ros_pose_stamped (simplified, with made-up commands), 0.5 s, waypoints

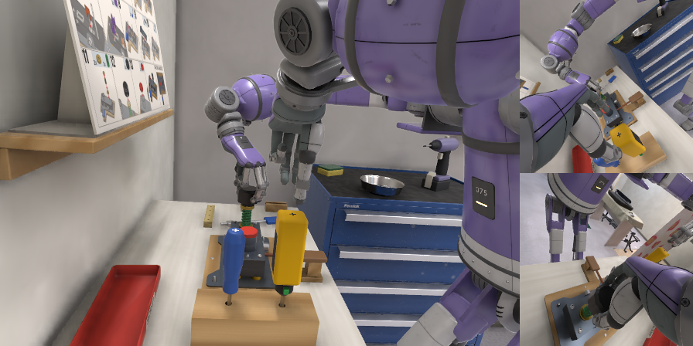R 459 -213 156, 0 0 -100, -56 83 0, 47, tips 16 15 125, 24 77 125, 6 77 125, -10 41 59. L 429 74 272, 0 0 -100, 8 100 0, 66, tips 15 -6 124, 24 -87 125, 6 -87 125, -10 -40 66. Base. Camera 552 501 403, -16 -95 -26, -99 14 9
right_pose: {position: {x: 0.4589, y: -0.2125, z: 0.1563}, orientation: {x: -0.293, y: 0.956, z: 0.002, w: 0.001}}
right_gripper: {position: 0.0468}
right_thumb: {thumb_x: 0.0156, thumb_y: 0.0152, thumb_z: 0.1246}
right_index: {index_x: 0.0240, index_y: 0.0773, index_z: 0.1254}
right_middle: {middle_x: 0.0060, middle_y: 0.0766, middle_z: 0.1253}
right_ring: {ring_x: -0.0098, ring_y: 0.0408, ring_z: 0.0593}
left_pose: {position: {x: 0.4293, y: 0.0745, z: 0.2722}, orientation: {x: -0.042, y: -0.999, z: 0.001, w: 0.000}}
left_gripper: {position: 0.0662}
left_thumb: {thumb_x: 0.0151, thumb_y: -0.0062, thumb_z: 0.1245}
left_index: {index_x: 0.0236, index_y: -0.0874, index_z: 0.1254}
left_middle: {middle_x: 0.0058, middle_y: -0.0874, middle_z: 0.1250}
left_ring: {ring_x: -0.0099, ring_y: -0.0401, ring_z: 0.0663}
base: {forward: 0.0000, left: 0.0000, turn_left: 0.000}

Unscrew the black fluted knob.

right_pose: {position: {x: 0.4591, y: -0.2136, z: 0.1556}, orientation: {x: 0.034, y: 0.999, z: 0.000, w: 0.000}}
right_gripper: {position: 0.0514}
right_thumb: {thumb_x: 0.0156, thumb_y: 0.0142, thumb_z: 0.1246}
right_index: {index_x: 0.0240, index_y: 0.0795, index_z: 0.1253}
right_middle: {middle_x: 0.0060, middle_y: 0.0804, middle_z: 0.1252}
right_ring: {ring_x: -0.0098, ring_y: 0.0408, ring_z: 0.0596}
left_pose: {position: {x: 0.4289, y: 0.0742, z: 0.2723}, orientation: {x: -0.042, y: -0.999, z: 0.001, w: 0.001}}
left_gripper: {position: 0.0666}
left_thumb: {thumb_x: 0.0152, thumb_y: -0.0059, thumb_z: 0.1245}
left_index: {index_x: 0.0236, index_y: -0.0877, index_z: 0.1254}
left_middle: {middle_x: 0.0058, middle_y: -0.0876, middle_z: 0.1251}
left_ring: {ring_x: -0.0099, ring_y: -0.0402, ring_z: 0.0666}
